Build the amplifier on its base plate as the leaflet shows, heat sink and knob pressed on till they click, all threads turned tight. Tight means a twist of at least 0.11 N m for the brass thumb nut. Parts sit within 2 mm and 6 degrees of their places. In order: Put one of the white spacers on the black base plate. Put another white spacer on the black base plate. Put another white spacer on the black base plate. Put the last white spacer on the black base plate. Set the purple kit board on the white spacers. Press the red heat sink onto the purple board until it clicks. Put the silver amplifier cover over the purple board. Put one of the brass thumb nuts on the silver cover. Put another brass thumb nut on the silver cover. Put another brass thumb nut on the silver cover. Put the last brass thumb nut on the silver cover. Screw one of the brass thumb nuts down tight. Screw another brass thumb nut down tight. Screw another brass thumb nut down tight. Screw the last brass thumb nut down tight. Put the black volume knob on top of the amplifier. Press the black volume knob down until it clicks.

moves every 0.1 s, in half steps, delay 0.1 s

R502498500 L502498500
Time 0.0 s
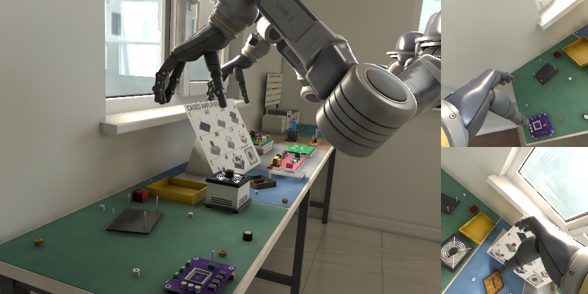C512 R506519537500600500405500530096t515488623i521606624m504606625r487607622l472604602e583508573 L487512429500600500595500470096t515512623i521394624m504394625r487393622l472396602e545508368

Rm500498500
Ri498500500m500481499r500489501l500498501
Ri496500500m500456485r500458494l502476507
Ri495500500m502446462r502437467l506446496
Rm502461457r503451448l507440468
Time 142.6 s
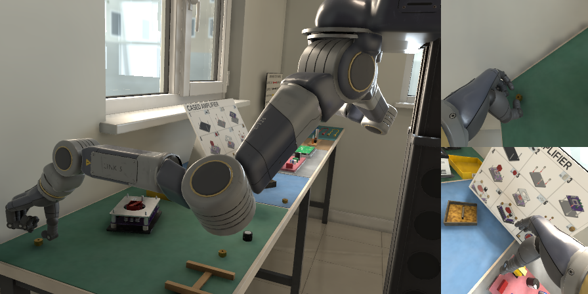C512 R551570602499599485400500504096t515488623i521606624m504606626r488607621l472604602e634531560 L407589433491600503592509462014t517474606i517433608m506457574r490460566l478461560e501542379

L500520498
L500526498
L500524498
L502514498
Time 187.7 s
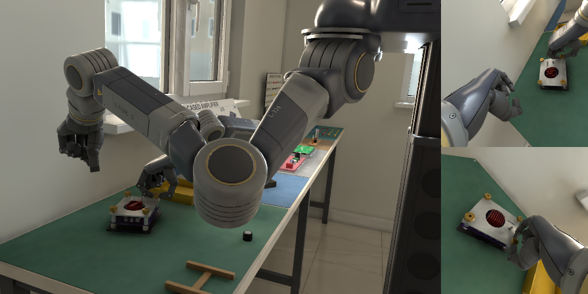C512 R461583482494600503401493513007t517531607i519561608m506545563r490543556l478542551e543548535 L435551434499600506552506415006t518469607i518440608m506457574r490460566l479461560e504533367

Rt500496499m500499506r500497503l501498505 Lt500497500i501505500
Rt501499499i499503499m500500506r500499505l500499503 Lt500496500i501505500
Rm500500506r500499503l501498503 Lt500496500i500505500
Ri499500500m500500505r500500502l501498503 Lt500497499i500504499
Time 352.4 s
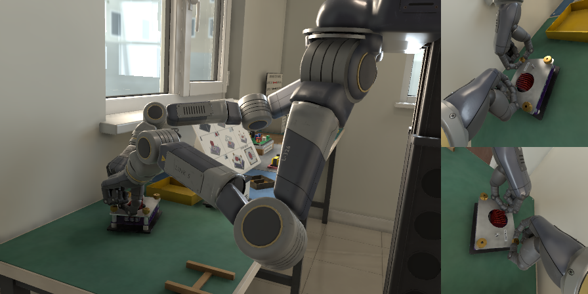C512 R442584483500600500444500417001t518534605i520558606m506543570r490540562l479540556e526528531 L447585457491599508573512432000t517459604i520449606m507455563r490457556l478458551e521557380

Rt502518490m500500497l500500498
R497500504500502500500m500500497r500501497l500500498
R497500504500512500500
R497500504500522500500m500501498r500501498l500501498
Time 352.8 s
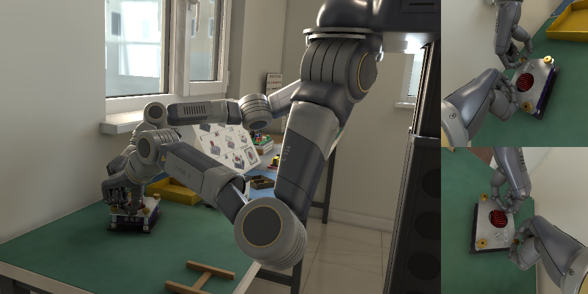C512 R442584483500600500444500417001t518535606i519558607m507543566r490540559l479540553e527528531 L447585457491599508573512432000t517459604i520449606m507455563r490457556l478458551e521556380

R497500504500526500500
R497500504500526500500e509500518
R497500504500526500500t503518489m500501499r500501499l500501499
R497500505500526500500
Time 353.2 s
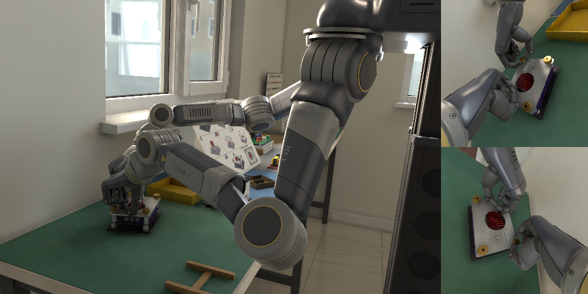C512 R442584483500600500429500430001t517535606i519558607m507544564r490541557l478541552e529530536 L447585457491599508573512432000t517459604i520449606m507455563r490457556l478458551e521556380

R497500505500526500500
R497498505500524500500r499502499
R497498505500514500500
R497500505500506500500
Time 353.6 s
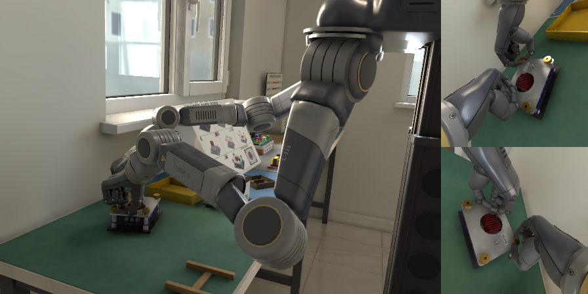C512 R442584483500600499418500442002t517535605i519558607m507545563r490543556l478542551e530531537 L447585457491599508573512432000t517459604i520449606m507455563r490457556l478458551e521556380

hold
hold
R497500505500514500500
R497500505500526500500
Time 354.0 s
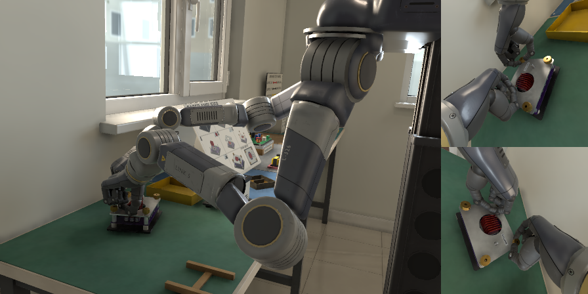C512 R442584483500600500417500444002t517535605i519558607m507545563r489543556l478542551e530531537 L447585457491599508573512432000t517459604i520449606m507455563r490457556l478458551e521556380

R497500505500530500500
R497498505500530500500
R497498505500520500500
hold
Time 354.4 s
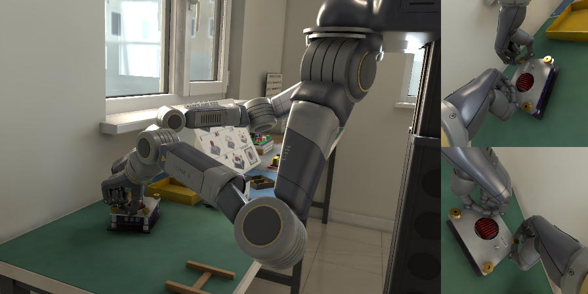C512 R442584483499600499407499462002t516535606i519558607m507545563r489543556l478542551e531531538 L447585457491599508573512432000t517459604i520449606m507455563r490457556l478458551e521556380

hold
R497500504500512498500e496492501
R499500504500524498500
R499500504500528500500
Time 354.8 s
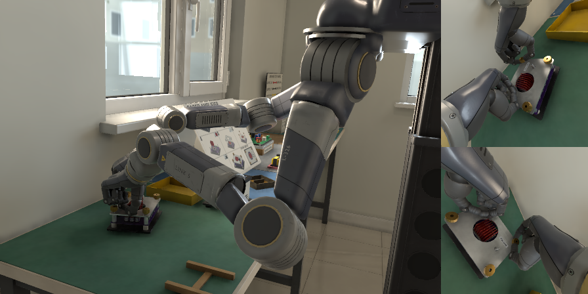C512 R442584483500600500405500469002t515535606i519558607m507545563r489543556l478542551e530531538 L447585457491599508573512432000t517459604i520449606m507455563r490457556l478458551e521557380

R499500504500526500500
R497500504500516500500
Rt507518489
hold
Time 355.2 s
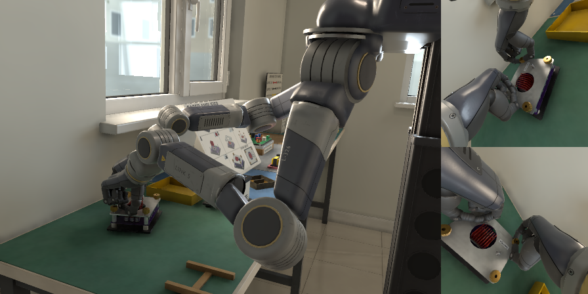C512 R442584483499600499401499483002t514535606i519558607m507545563r489543556l478542551e530531537 L447585457491599508573512432000t517459604i520449606m507455563r490457556l478458551e521557380

hold
R499500504500510498500
R499500504500518498500
R500500502500520500500
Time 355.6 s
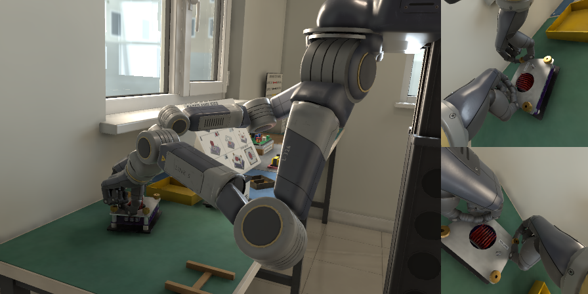C512 R442584483500600499401500488002t515535606i519558607m507545563r489543556l478542551e530531536 L447585457491599508573512432000t517459604i520449606m507455563r490457556l478458551e521557380

R500500502500518500500
R499500504500512500500
hold
hold
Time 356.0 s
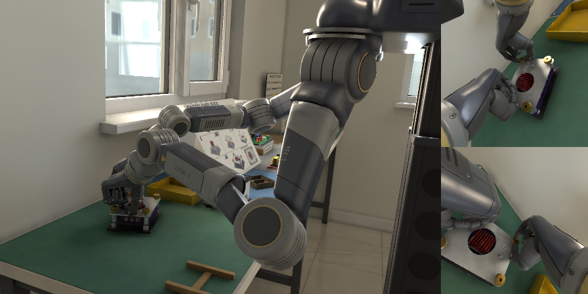C512 R442584483499600499400499498002t515535606i519558607m507545563r489543556l478542551e530532535 L447585457491599508573512432000t517459604i520449606m507455563r490457556l478458551e521557380

R500500502502510498500
R500500502502520498500
R499500504500524500500
R500500502500522500500t508519489
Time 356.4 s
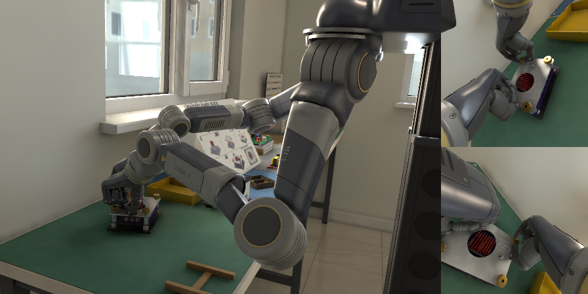C512 R442584483499600500400499507002t515535606i519558607m507545563r489543556l478542551e529532533 L447585457491599508573512432000t517459604i520449606m507455563r490457556l478458551e521557380

R500500502500514500500
hold
hold
Rt505515492i502487493
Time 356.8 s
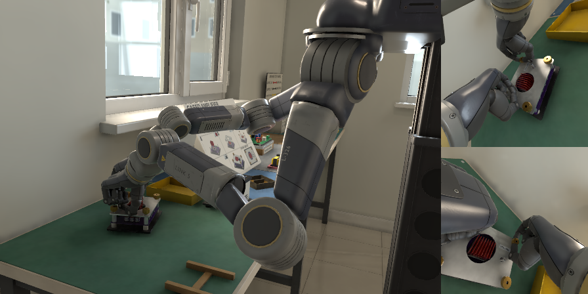C512 R442584483499600500401499515002t516535606i519558607m507545563r489543556l478542551e529532532 L447585457491599508573512432000t517459604i520449606m507455563r490457556l478458551e521557380

Rt502505498i501495498
Rt500499500i499500500
Rt500498500i497502500
Rt500497501i499503500
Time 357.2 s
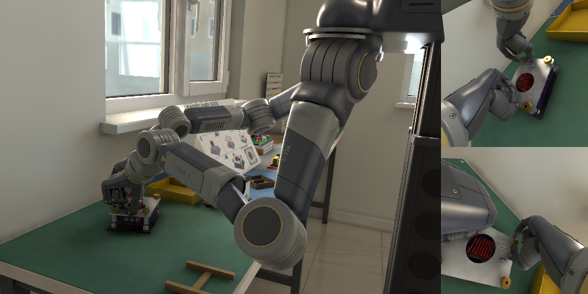C512 R442584483499600500401499515003t516533606i520559608m507545563r489543556l478542551e529532532 L447585457491599508573512432000t517459604i520449606m507455563r490457556l478458551e521557380

Rt500496500i499504499
Rt501495501i499505500m500499505r500498504l501498504
Rt501498499m500500506l500499503
Rm500500506r500498506l501498505
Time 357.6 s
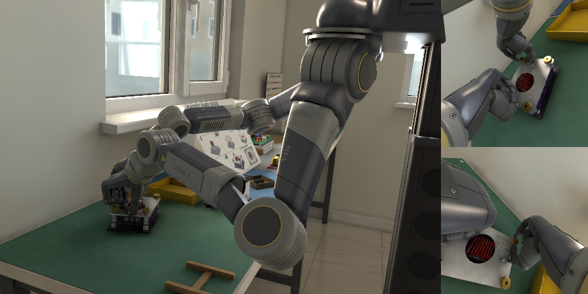C512 R442584484499600500401499515011t516528607i518564608m507544566r490542558l478541553e528532532 L447585457491599508573512432000t517459604i520449606m507455563r490457556l478458551e521557380

R500500500t501501500m500500505l500500503
Rt501501500m500499505r500500504l500500503
Rl500500502
Rr500500502
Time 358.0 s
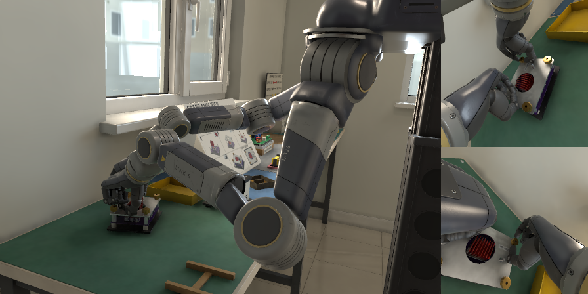C512 R442584483499600500401499515011t517529606i518565608m507544572r490541563l478540557e528532532 L447585457491599508573512432000t517459604i520449606m507455563r490457556l478458551e521557380

R500500500500498500500r500500502l501500501
R500500500500486500500l501500501e502494511
R500500500500474500500r500499501
R500500500500468500500l500499501
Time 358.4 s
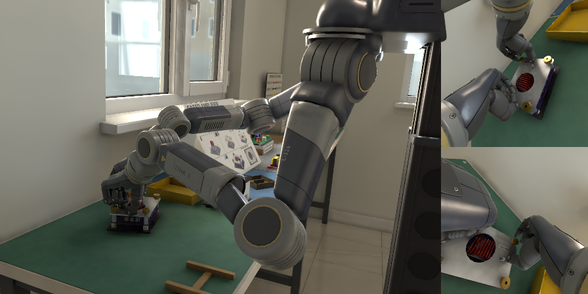C512 R442584483499600500401499510010t517529606i518565608m507544574r490541565l478540559e529531533 L447585457491599508573512432000t517459604i520449606m507455563r490457556l478458551e521556380

R500502500500466500500
R498500500500468500500
R498500500498468500500l501500500
R500500500498468500500
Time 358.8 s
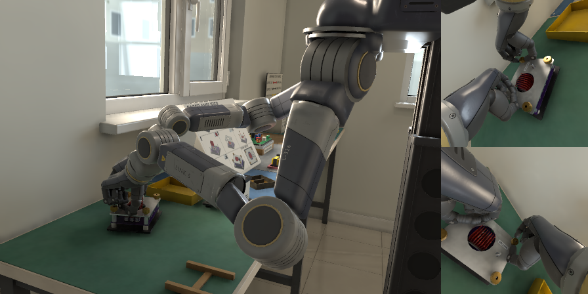C512 R442584483499600500402499482010t517529606i518565608m507544574r490540566l478539559e530531537 L447585457491599508573512432000t517459604i520449606m507455563r490457556l478458551e521556380

R500500502500468500500
R500500500500466500500
R498500498500466500500e497492504
R500500500500468500500
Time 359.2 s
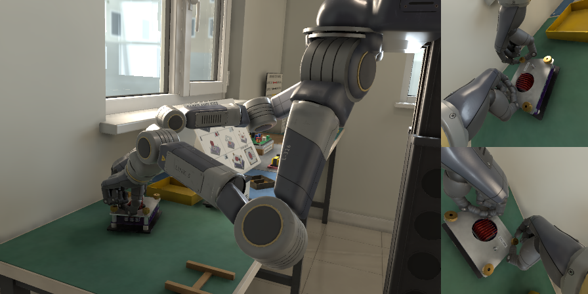C512 R442584483500600499409499458010t518529606i518565608m507544574r490540566l479539559e530530538 L447585457491599508573512432000t517459604i520449606m507455563r490457556l478458551e521556380

R500500500500468500500
R500500500500466500500
R500500498500466500500
R500500500500468500500
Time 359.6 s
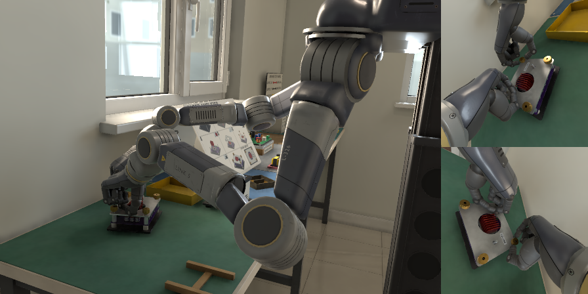C512 R442584483500600499423500436010t517529606i518565608m507544574r490540566l479539559e529530536 L447585457491599508573512432000t517459604i520449606m507455563r490457556l478458551e521556380

R500502500500468500500
R498502500500466500500
R500500500500470500500
R500500498500482500500
